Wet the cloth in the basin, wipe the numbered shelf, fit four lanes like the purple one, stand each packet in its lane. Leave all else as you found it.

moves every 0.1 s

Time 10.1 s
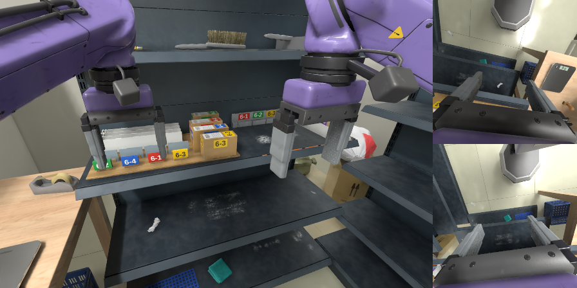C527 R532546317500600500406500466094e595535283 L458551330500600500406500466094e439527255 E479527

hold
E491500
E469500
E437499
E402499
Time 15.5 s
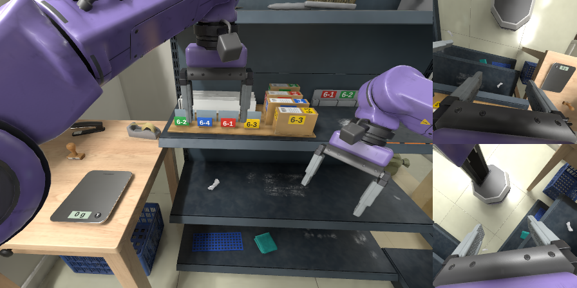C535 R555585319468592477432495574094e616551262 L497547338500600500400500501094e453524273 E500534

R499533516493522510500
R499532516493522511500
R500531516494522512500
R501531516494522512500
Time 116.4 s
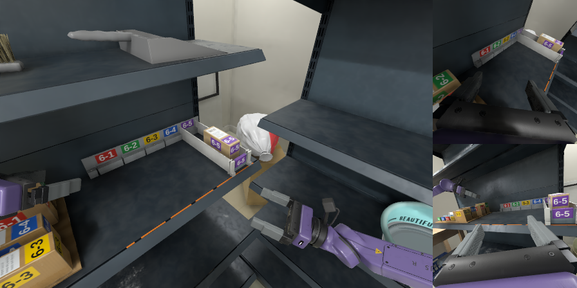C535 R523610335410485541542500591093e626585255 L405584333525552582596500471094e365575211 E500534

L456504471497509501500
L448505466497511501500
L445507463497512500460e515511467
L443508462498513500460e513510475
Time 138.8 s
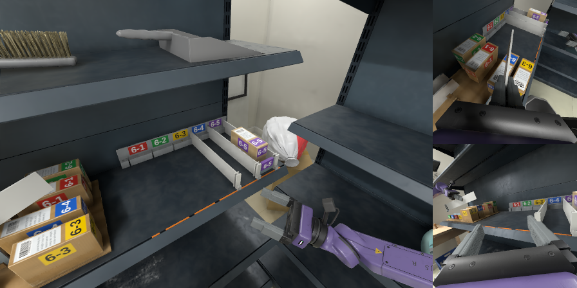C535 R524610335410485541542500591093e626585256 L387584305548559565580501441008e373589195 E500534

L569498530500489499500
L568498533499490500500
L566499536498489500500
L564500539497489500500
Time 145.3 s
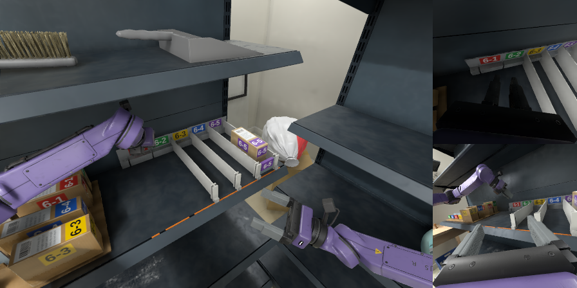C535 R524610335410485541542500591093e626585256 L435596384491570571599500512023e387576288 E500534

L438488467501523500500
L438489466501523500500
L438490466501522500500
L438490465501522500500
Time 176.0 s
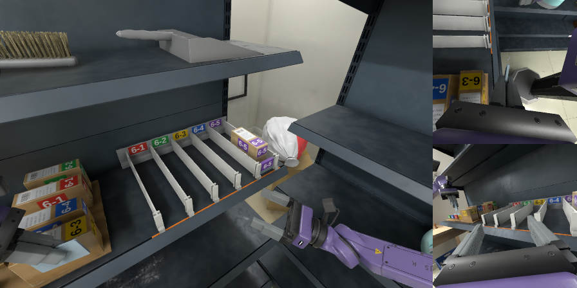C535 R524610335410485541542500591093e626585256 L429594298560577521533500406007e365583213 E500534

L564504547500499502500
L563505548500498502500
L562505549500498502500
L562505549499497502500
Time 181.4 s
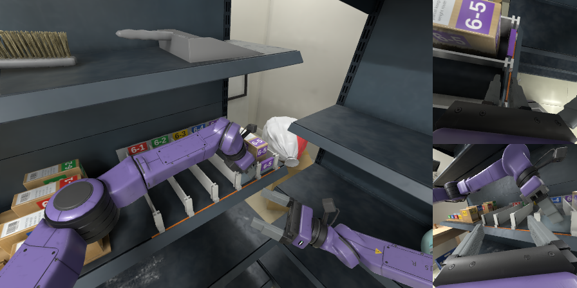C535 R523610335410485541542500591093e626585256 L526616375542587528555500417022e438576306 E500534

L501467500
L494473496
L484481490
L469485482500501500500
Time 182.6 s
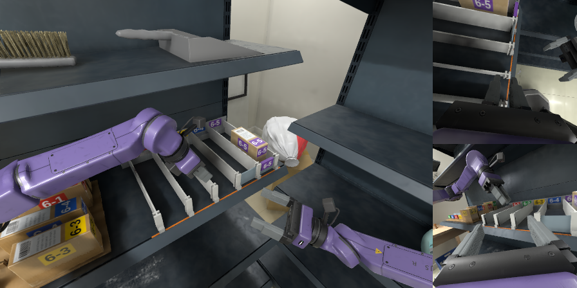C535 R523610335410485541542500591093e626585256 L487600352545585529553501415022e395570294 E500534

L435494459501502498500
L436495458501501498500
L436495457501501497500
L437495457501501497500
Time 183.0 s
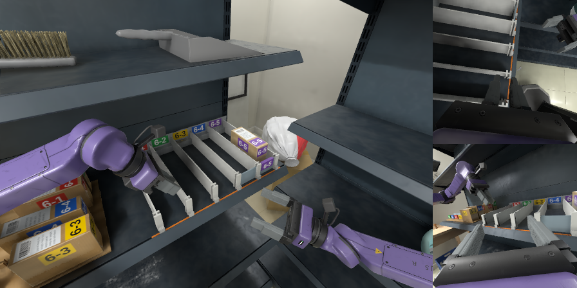C535 R524610335410485541542500591093e626585256 L466598339548583530552501415022e377573277 E500534

L437494457501501497500
L438494457501501497500
L438494457501501497500
L438494457501500497500
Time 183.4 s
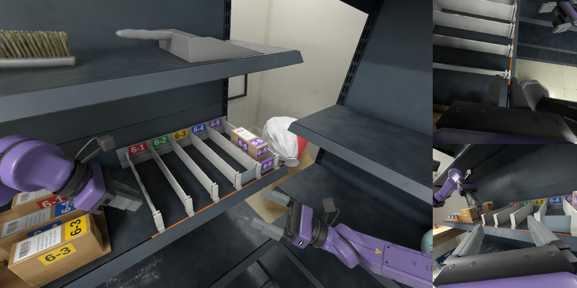C535 R524610335410485541542500591093e626585256 L447596326551580531552501414022e365576254 E500534

L437495457501500497500
L436496458501500497500e496514419
L435497459501501497500e502513422
L434497461e508511427
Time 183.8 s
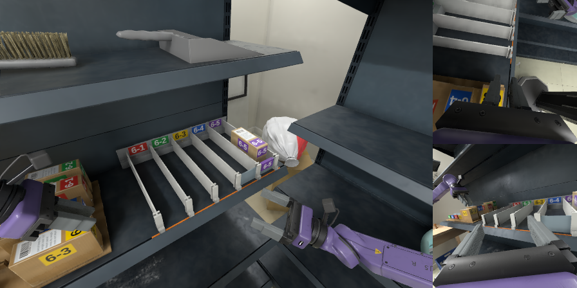C535 R524610335410485541542500591093e626585256 L427595313554578533552500415022e362581228 E500534

L433498462
L431499465
L430501467499500501500
L428503470498500502500e514499462
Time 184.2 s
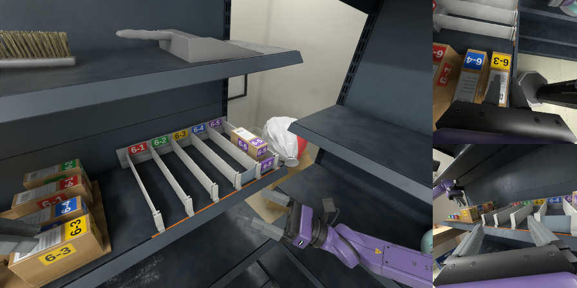C535 R523610335410485541542500591093e626585256 L405595303554578533552500414022e366584209 E500534

L427505472498499503500
L426507475497500504500
L425510478497500505500
L424513481496500506500
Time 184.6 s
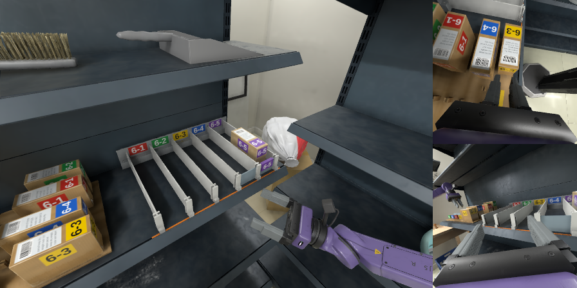C535 R523610335410485541542500591093e626585256 L382598295551580531552500415022e369583201 E500534

L424516484496499506500e501484499
L425520487496499506500e498482505
L429521490496499506500
L441520493496500506500
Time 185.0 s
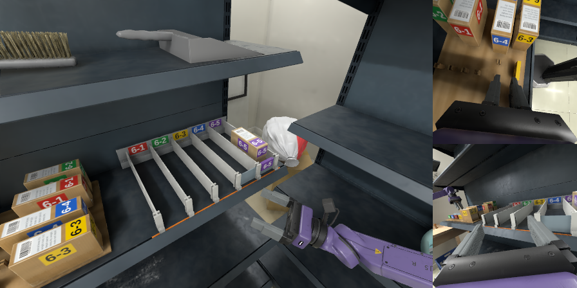C535 R524610335410485541542500591093e626585256 L360603291546584528553500415022e369578202 E500534

L454517495497500505500
L472512497498500504500
hold
hold
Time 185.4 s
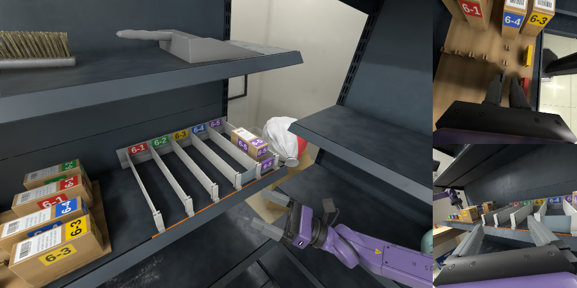C535 R524610335410485541542500591093e626585256 L351607290543586526553500415022e368576204 E500534

hold
L499500500
hold
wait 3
L500508501
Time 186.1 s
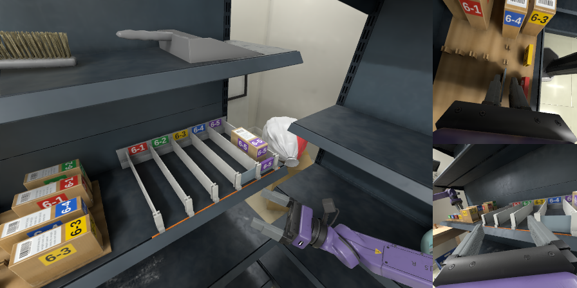C535 R523610335410485541542500591093e626585256 L350607290542587526553500415022e368576205 E500534

L500516501
L500524501
L500527500
L500525500
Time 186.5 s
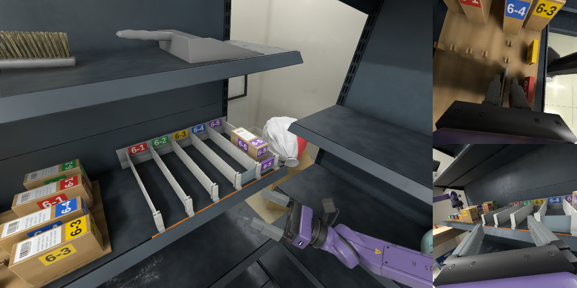C535 R524610335410485541542500591093e626585256 L350614291542587526553500415022e368578204 E500534

L500520500
L500513500
hold
hold
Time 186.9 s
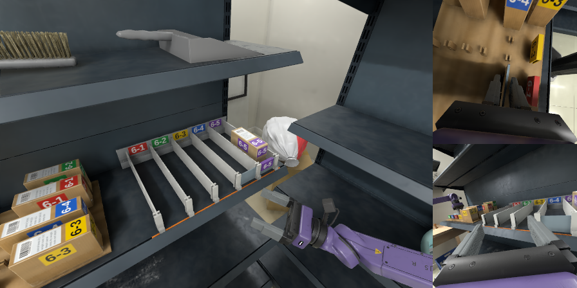C535 R524610335410485541542500591093e626585256 L350618291542587526553500415022e368579203 E500534

hold
L500500500500500500478
hold
hold
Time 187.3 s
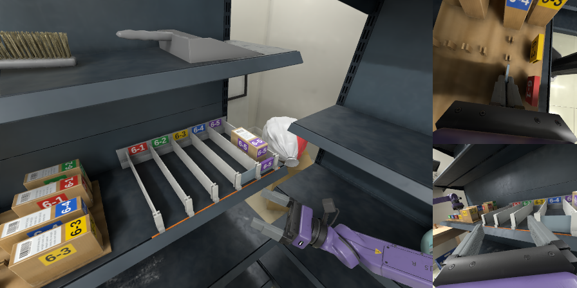C535 R523610335410485541542500591093e626585256 L350618291542587526553500415007e368579203 E500534

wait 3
L499491500
L499482500
L504476498500501500500
L513476496500502499500
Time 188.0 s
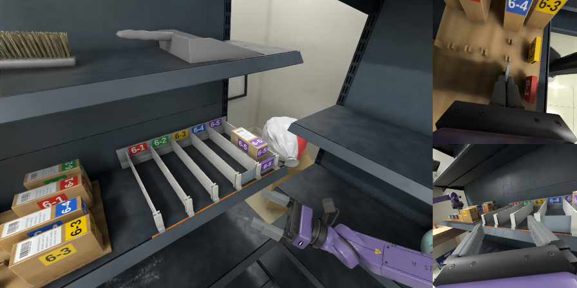C535 R524610335410485541542500591093e626585256 L350614291542587526553500415007e368578204 E500534

L527475491501504499500e506495488
L540472486501507498500e509495483
L551471483501508498500e511496480
L560473482501510497500e511500481
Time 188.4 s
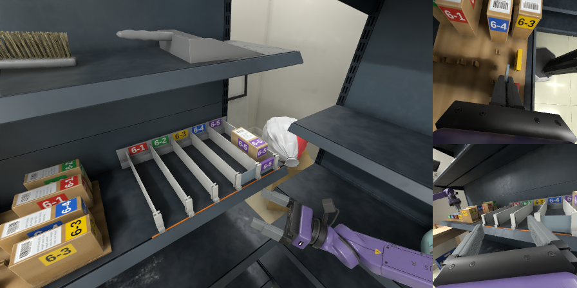C535 R524610335410485541542500591093e626585256 L360606287545586525548500412007e370577199 E500534

L567476484500510497500e510504483
L572480486500511496500e509507484
L576486491500510496500
L578490496500510496500
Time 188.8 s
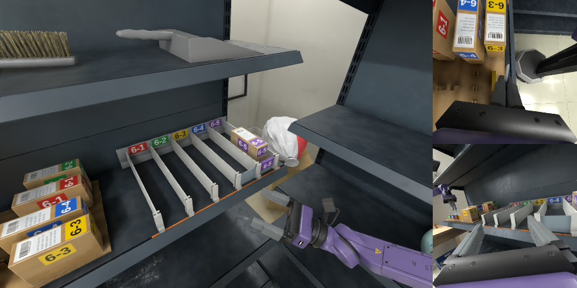C535 R523610335410485541542500591093e626585256 L382599283550585520538499407007e373579194 E500534

L579494504501508496500
L578497511501507497500e489514519
L577499520501505497500e484508530
L575500526501504498500
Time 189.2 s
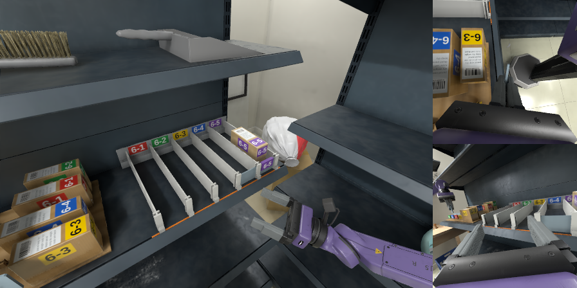C535 R523610335410485541542500591093e626585256 L406597285553583516530499405007e371583198 E500534

L572500533
L570500538
L567500543
L565500546501498499500
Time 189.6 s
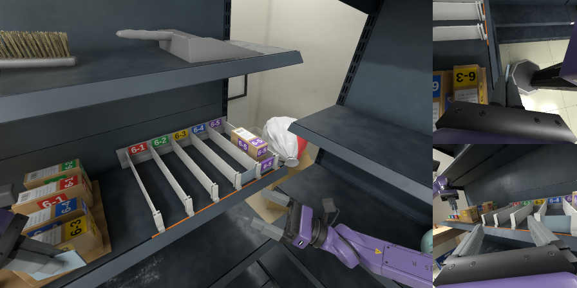C535 R524610335410485541542500591093e626585256 L428598296554583515528499404007e363582217 E500534

L564500548501497499500
L562500550501496499500
L562500551501496499500
L561500552501495500500
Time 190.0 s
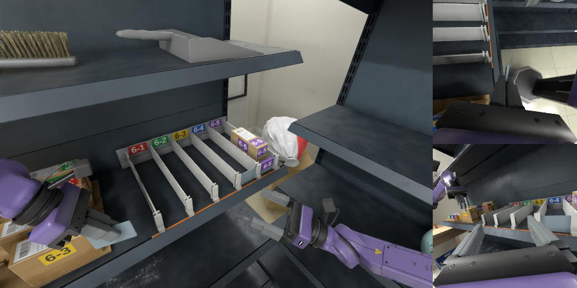C535 R523610335410485541542500591093e626585256 L447598311554583517531499405007e362578244 E500534

L561500553501495500500e525491584
L560499553501494501500e532492580
L561500552501493501500
L561499552501492501500
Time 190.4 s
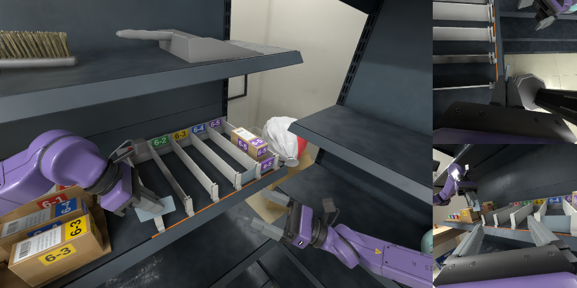C535 R523610335410485541542500591093e626585256 L466598327552583520536499407007e371575269 E500534

L561500552501492501500
L561501551500492501500
L560503551500491502500
L560505551500491502500
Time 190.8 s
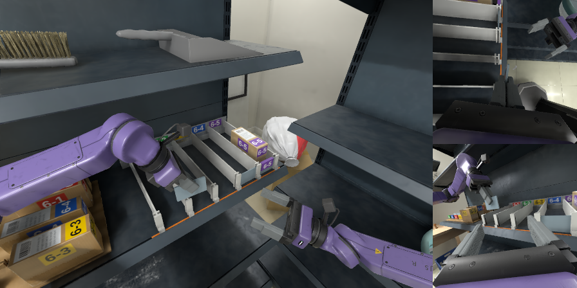C535 R523610335410485541542500591093e626585256 L484598342548584523544499410007e387572288 E500534

L557508550500490502500
L553510548499491502500
L544511540499492502500
L534510532499494502500
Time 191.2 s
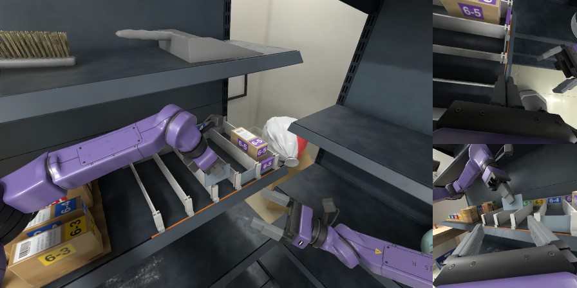C535 R523610335410485541542500591093e626585256 L501601357544586526552499415007e407569300 E500534

L521507520
hold
hold
hold
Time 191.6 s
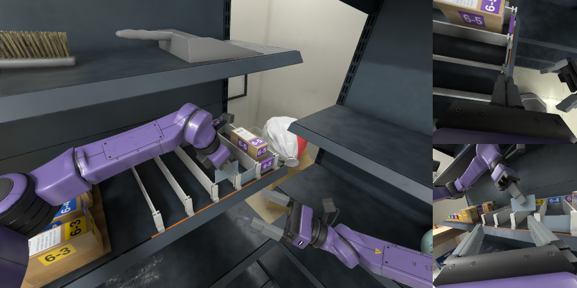C535 R523610335410485541542500591093e626585256 L507603362542587527555500416007e414569302 E500534

hold
hold
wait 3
L499504500
L499508501
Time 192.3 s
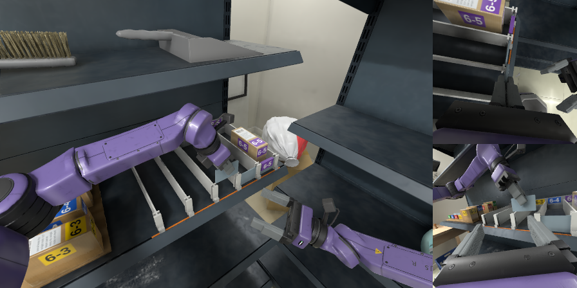C535 R523610335410485541542500591093e626585256 L507603362542587527555500416007e414569302 E500534

L499512501
L499512500
L500509500
hold
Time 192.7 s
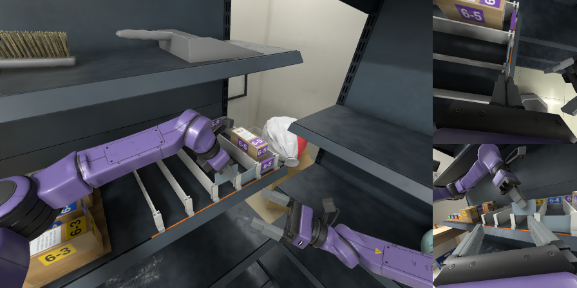C535 R523610335410485541542500591093e626585256 L507607362542587527555500416007e413571302 E500534

L500501500
hold
hold
L500509500
L500520500
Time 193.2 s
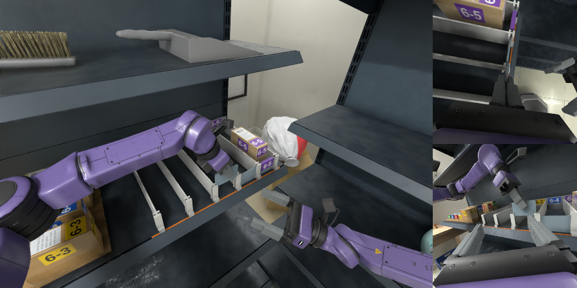C535 R523610335410485541542500591093e626585256 L507608362542587527555500416007e413571302 E500534

L500530500
L500533500e497519501
L500528499e498516501
L500522499e499514501
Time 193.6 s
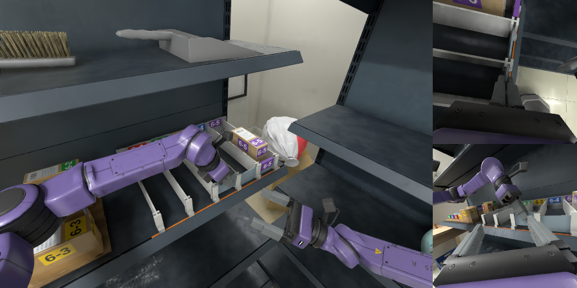C535 R523610335410485541542500591093e626585256 L507617362542587527555500416007e413576303 E500534

L500513499
L500507499500500500515
hold
hold
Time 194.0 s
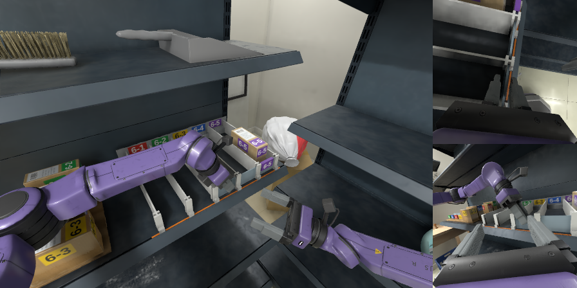C535 R523610335410485541542500591093e626585256 L507620362542587527555500416022e412578303 E500534

L500500500
hold
hold
hold
L500489500
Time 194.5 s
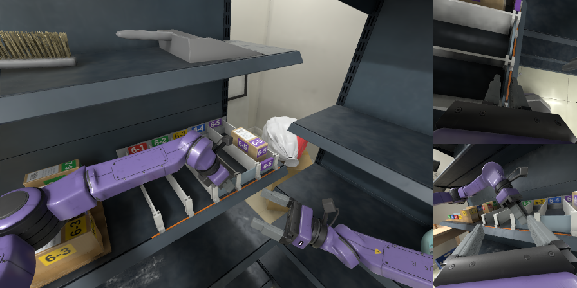C535 R523610335410485541542500591093e626585256 L507620362542587527555500416022e412578303 E500534

L500479500
L501469501
L501468500
L494474497
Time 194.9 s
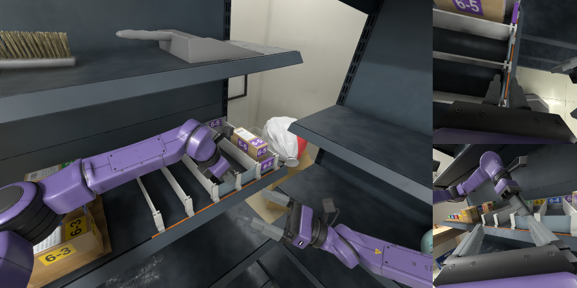C535 R523610335410485541542500591093e626585256 L507611362542587527555500417022e413574303 E500534

L484480492501501500500
L469483484501501499500
L456482478502502498500
L446481472502503497500
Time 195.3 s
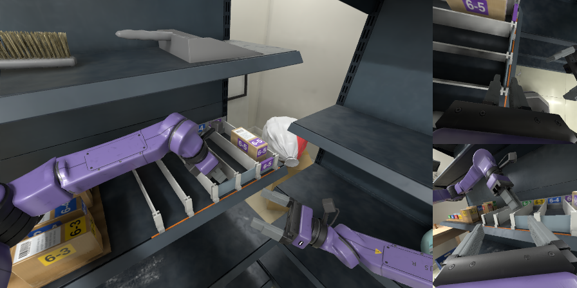C535 R523610335410485541542500591093e626585256 L497606358543586528554500416022e405572299 E500534

L439482468
L436484466501503497500
L435486465501503497500
L434489465502503497500
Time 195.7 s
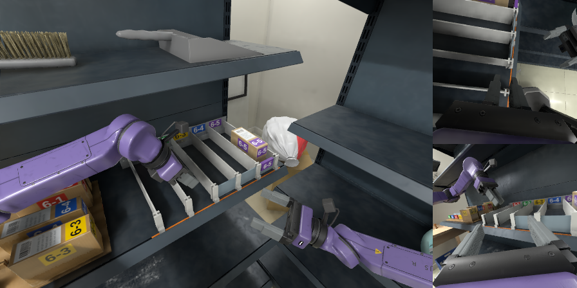C535 R524610335410485541542500591093e626585256 L478600347547583529551500414022e386573287 E500534

L433491465502503497500
L433492465502502497500
L433492465502502496500
L434492465502502496500
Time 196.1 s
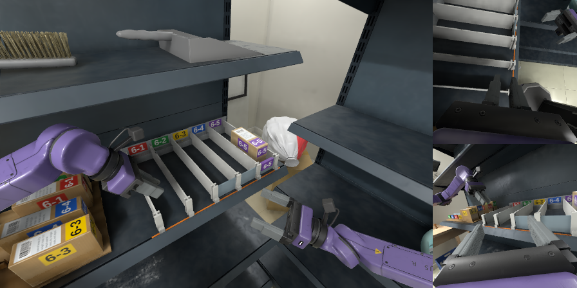C535 R524610335410485541542500591093e626585256 L457598337551581530550501413022e371575268 E500534

L433492466502502496500
L433492466502502496500
L433492467502502496500
L433492467502502496500
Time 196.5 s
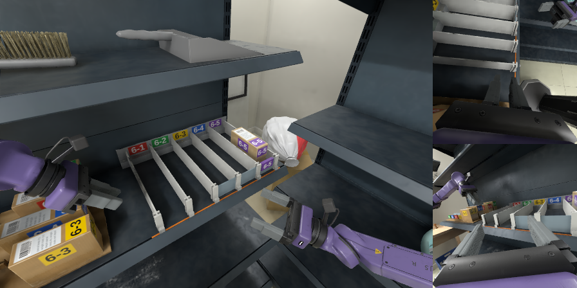C535 R524610335410485541542500591093e626585256 L436595327555577531548501412022e363578245 E500534

L432493467501501496500
Re500500501 L432494467501501496500e502507438
L432495468501501496500
L431496468
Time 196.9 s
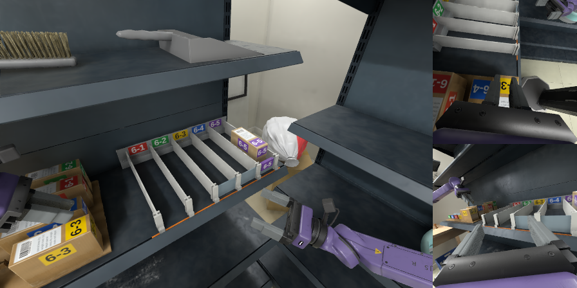C535 R524610335410485541542500591093e626585256 L415593317559574532547501412022e362581225 E500534

L431497468
L430499468
L430501468499499500500e509499467
L430504467499499501500e508496472
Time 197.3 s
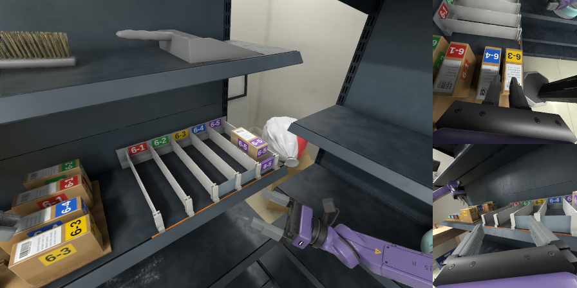C535 R524610335410485541542500591093e626585256 L393593307560573532547501412022e365583212 E500534

L429506467498499503500e509493477
L430508467497499504500e507490483
L429511468496498505500e506489486
L430513468496498506500e505485490
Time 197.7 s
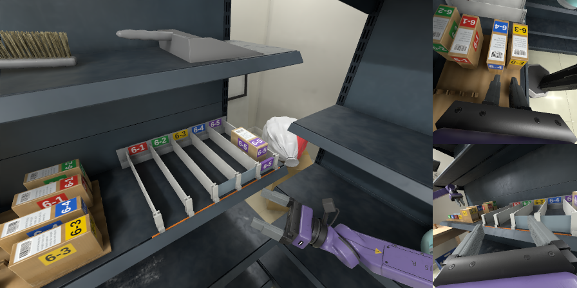C535 R523610335410485541542500591093e626585256 L371595297556576531549500413022e367580206 E500534

L430515468496498507500
L430517467495498508500
L431518467495498508500
L432520468495497508500
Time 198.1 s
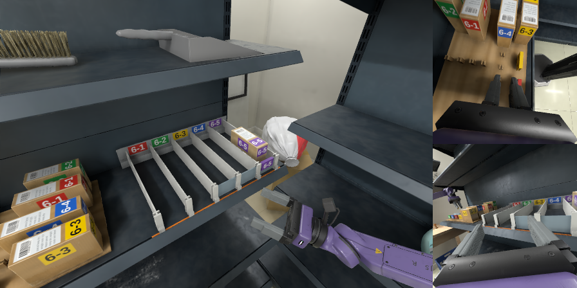C535 R523610335410485541542500591093e626585256 L349600287550582529550500414022e368575204 E500534

L436521469495497508500
L446519474495498507500
L458516479
L474510487498499504500
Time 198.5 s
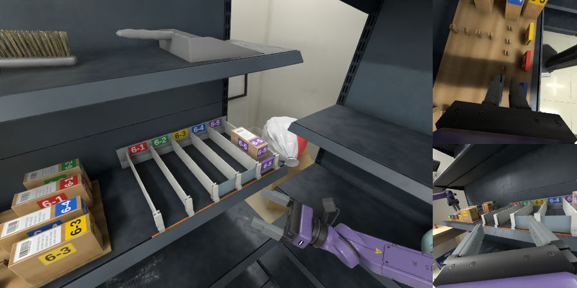C535 R524610335410485541542500591093e626585256 L333605280544586527552500415022e368572206 E500534

hold
hold
hold
L499500500499500500500
